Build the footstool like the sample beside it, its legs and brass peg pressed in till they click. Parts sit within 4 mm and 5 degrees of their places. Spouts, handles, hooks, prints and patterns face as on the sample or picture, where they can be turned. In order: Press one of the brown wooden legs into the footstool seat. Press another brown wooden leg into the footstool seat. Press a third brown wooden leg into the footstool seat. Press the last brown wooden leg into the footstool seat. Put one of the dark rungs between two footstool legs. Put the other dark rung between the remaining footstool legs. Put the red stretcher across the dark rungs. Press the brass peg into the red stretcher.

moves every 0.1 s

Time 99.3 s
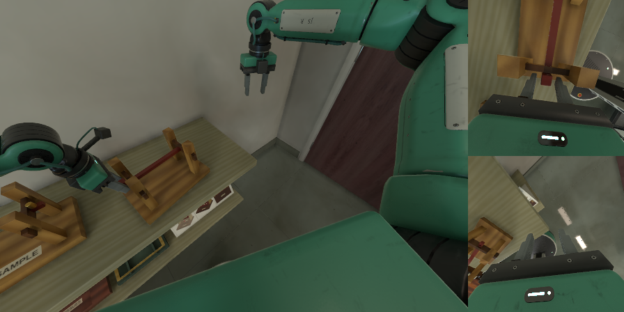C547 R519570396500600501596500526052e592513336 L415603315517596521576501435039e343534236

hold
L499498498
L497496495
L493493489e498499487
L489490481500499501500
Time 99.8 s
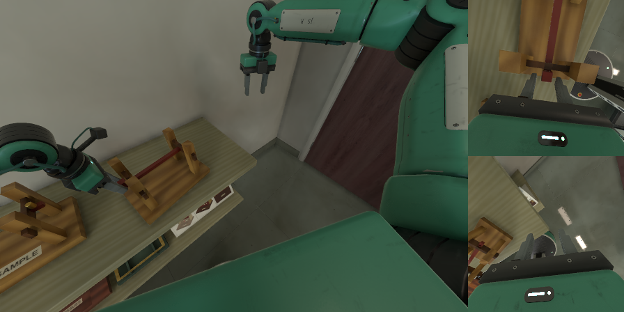C547 R519570396500600501596500526052e592513336 L413602313517596521576501435039e342534232

L483487471499499501500
L479486461499499501500
L476486453498498502500
L474486448497498502500
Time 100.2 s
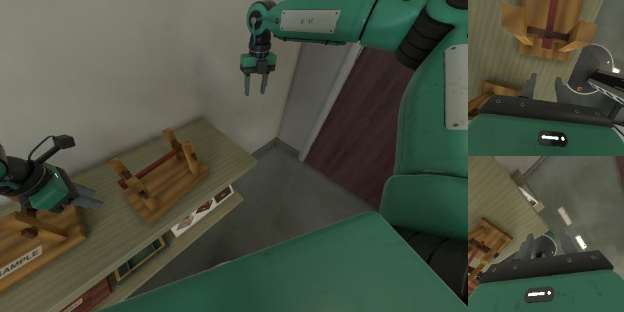C547 R519570396500600501596500526052e592513337 L404597298515597521578502437039e340541212

L473487447497498502500
L471488447497498502500
L469491449497498502493
L466493451497498503500e518550450
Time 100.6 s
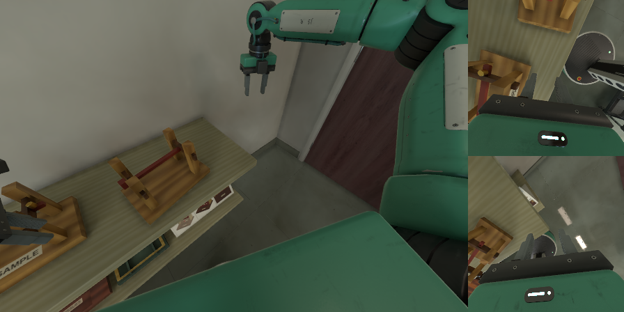C547 R519570396500600501596500526052e592513337 L391592276512598518580502440035e343560186

L462496453496498503500
L459498455496498502500
L457500456496498502500e527523457
L457500457497498502500e528504455
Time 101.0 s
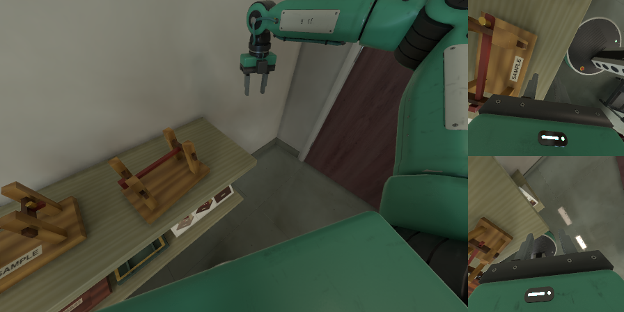C547 R519570396500600501596500526052e592513337 L376591259509599514581501442032e355578166

L456502457497497503500e529489455
L455504459496497503500e528479456
L454509462496498503500e527468461
L452514465497498502500e524461469
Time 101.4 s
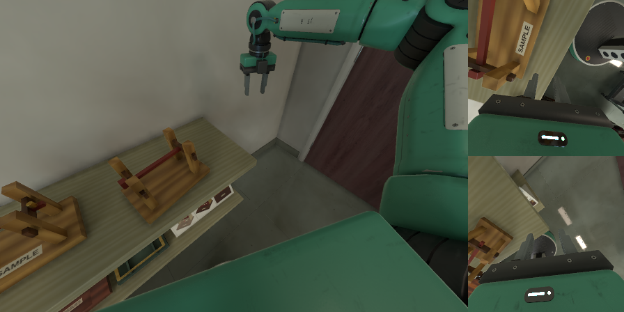C547 R519569396500600501596500526052e592513337 L358593241506599510583501445032e367571148

L451518468497498502500e518472478
L451521470497498503500e512488487
L451523471497498503500e507497493
L451523471497497503500e503498497
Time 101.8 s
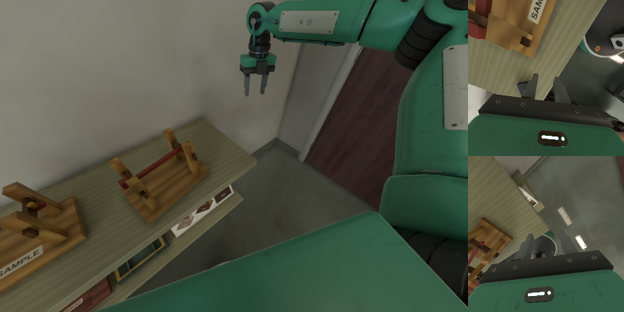C547 R519570396500600501596500526052e592513337 L337602228503600506585501447032e373564141

L452523471497497503500e499498501
L454523472497498502500e497498502
L460524476498499502500e496498503
L470523482498499502500e496499503
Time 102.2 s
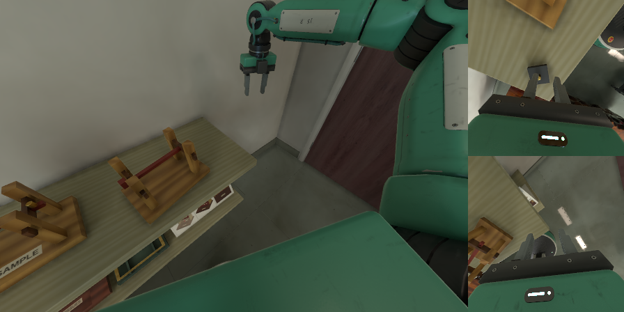C547 R519569396500600501596500526052e592513337 L315613215501600502587500450032e373563141

L481519489e496501504
L491514495
L497508499
hold
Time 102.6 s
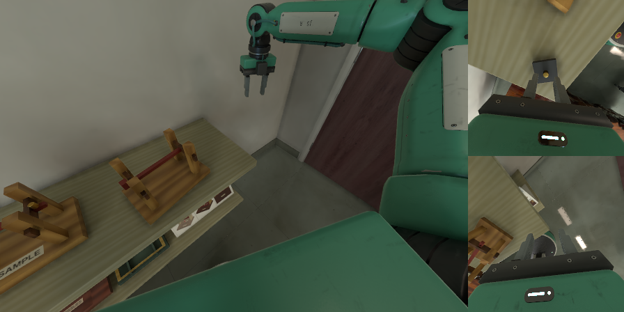C547 R519571397500600501596500526052e592513337 L310621212500600501587501451032e372564142

L500499499
hold
L501499499500499501500
hold
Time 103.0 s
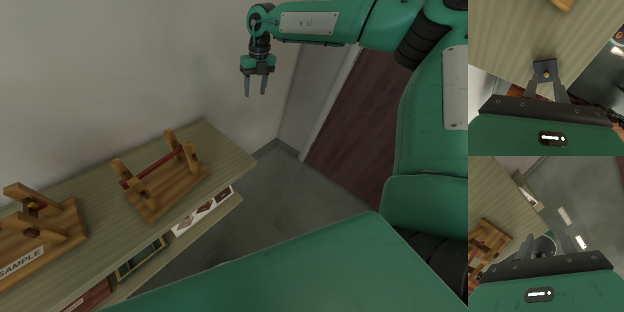C547 R519571396500600501596500526052e592513337 L309621212499600501587501451032e372564142

hold
L501502499
L501506499499500500500
L502511499
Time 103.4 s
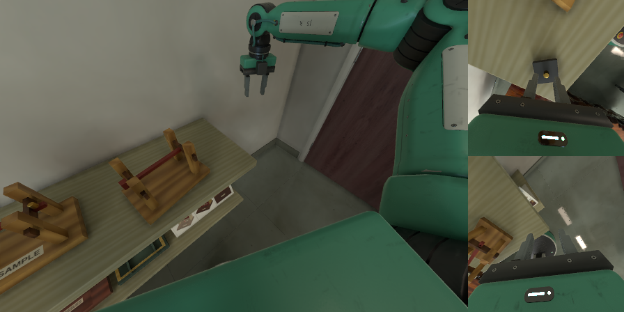C547 R519571396500600501596500526052e592513337 L309622212499600501587501451032e372564142

L502514499499501500500
L501515499
L501514499e498505502
L501510500e499505501
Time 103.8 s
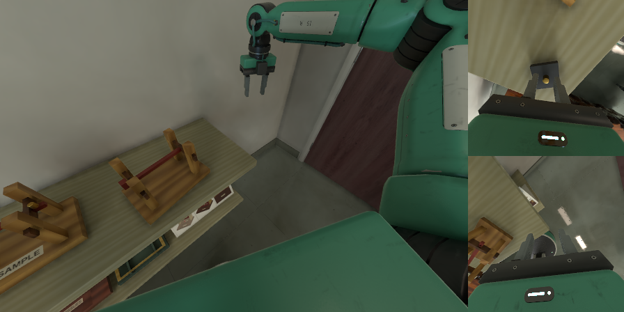C547 R519571396500600501596500526052e592513337 L310628212499600499587500451032e372564143

L501506500
hold
hold
L501498499500500501468
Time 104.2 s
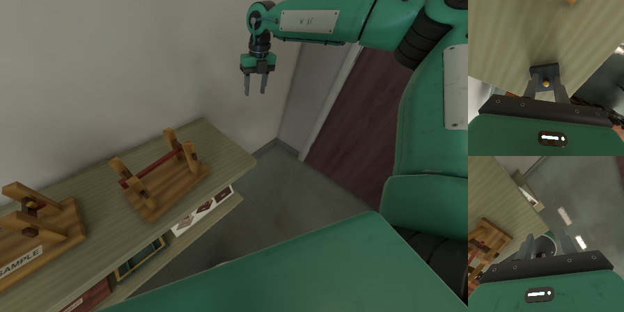C547 R519570396500600501596500526052e592513337 L310630212499600499587500451032e372564143

hold
hold
hold
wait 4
L502499500
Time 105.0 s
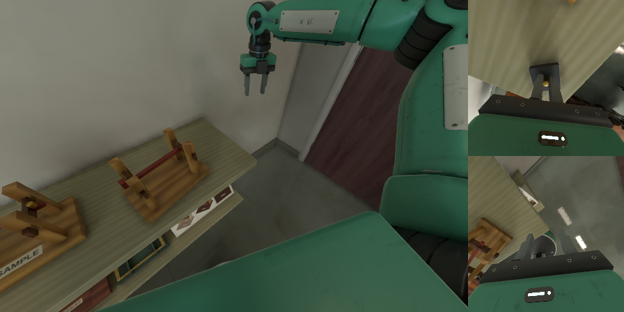C547 R519570396500600501596500526052e592513337 L310630212498600499587501451013e372564143

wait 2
L501499500
hold
L501498500
L501493500
L503486502
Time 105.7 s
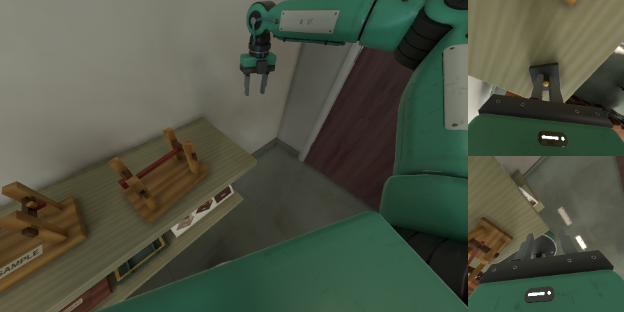C547 R519570397500600501596500526052e592513337 L310629212498600499587501451013e372564143

L507476506
L512466511e498498502
L519457517500501500500e496499504
L524452523e494497505
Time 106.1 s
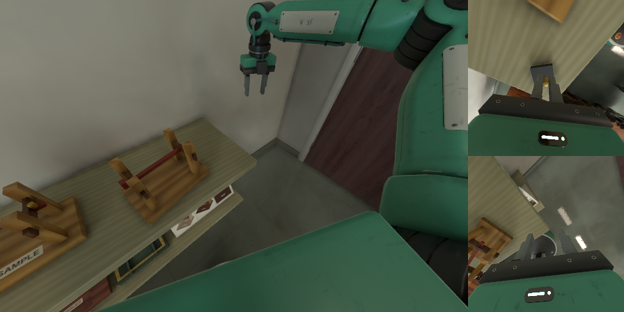C547 R519570397500600501596500526052e592513337 L313619216498600499587501451013e372563143

L526450526500501499500e489495510
L527450527500501499500e487484511
Re499502501 L528452527500502500500e487472512
L530456528e488468513
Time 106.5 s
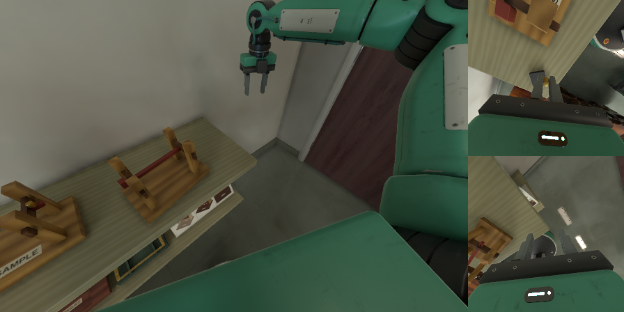C547 R519569396500600501596500526052e592513337 L326594228498600499586501449013e368556146

L533464533500501500500e486468517
L536476536500501499500e483479521
L540488540500502499500
L541495543
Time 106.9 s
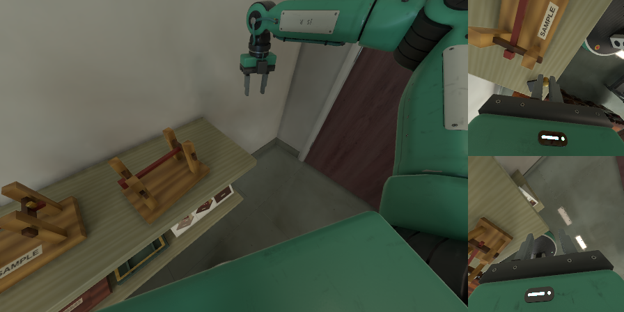C547 R519570396500600501596500526052e592513337 L340584244498600499585501447013e360547155

L543499544
L544500545501501500500
L544500545500502500500
L544500545500502500500
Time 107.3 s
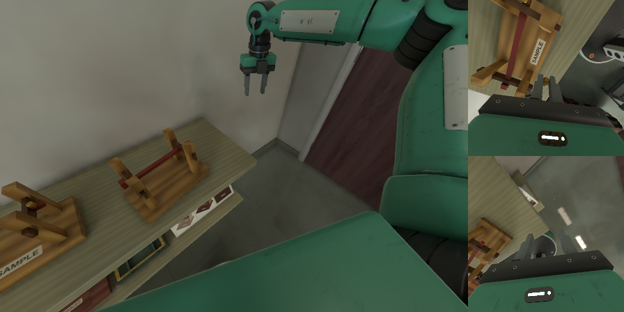C547 R519570396500600501596500526052e592513337 L359584263498600499584501445013e348550174

L544500545
L544500544501501499500
L545500544501502499500e485514574
L544500544500502500500e491510576
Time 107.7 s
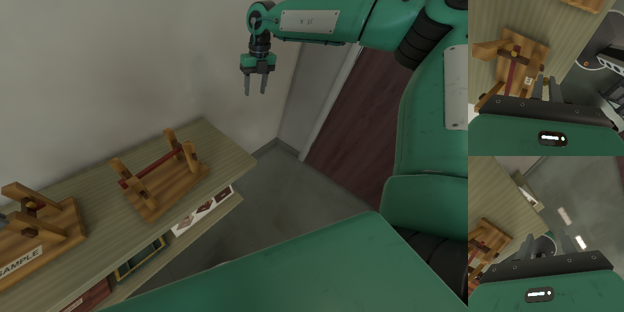C547 R519570396500600501596500526052e592513337 L377585283499600500583501444013e340557203

L544500545
L544500544500501500500
L544500544501502500500e508494569
Re498501501 L544500544e512483563
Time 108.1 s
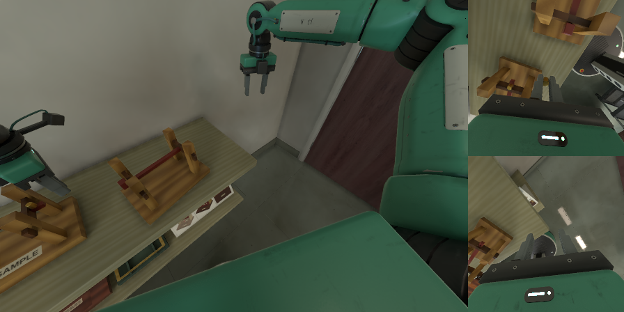C547 R519570396500600501596500526052e592513336 L396585302499600499581500442013e340559235

L543499544501501500500e517478560
L543500544501501499500e522483560
L543500544501502499500e525491558
L543501544e529494556
